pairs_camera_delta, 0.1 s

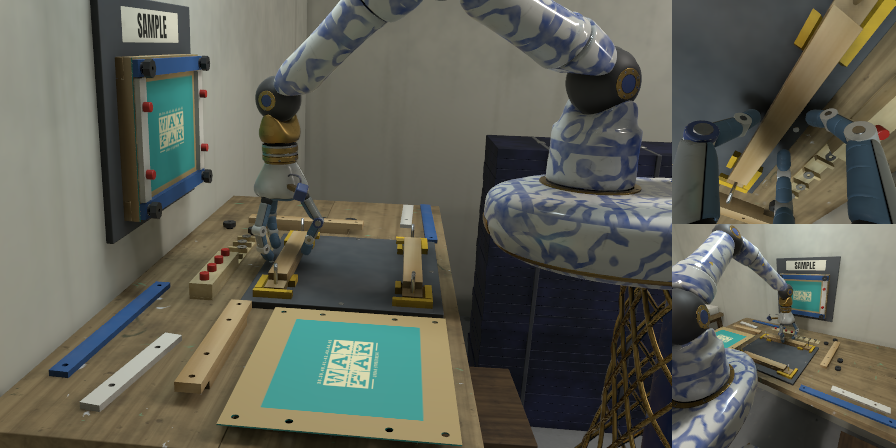R -91 39 1132, 1 96 28, -100 -2 9, 59, tips 0 -39 147, 32 18 147, -32 18 146. Base. Camera 384, 3 -96 -27

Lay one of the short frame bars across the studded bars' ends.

position x=+2 y=-26 z=+8 rotation rx=+0.2 ry=-5.4 rz=-1.5 grip=+1 thumb thumb_x=+0 thumb_y=+0 thumb_z=+0 index index_x=+1 index_y=+0 index_z=+0 middle middle_x=+0 middle_y=+0 middle_z=+0 | base forward=+0 left=+0 turn_left=+0.0
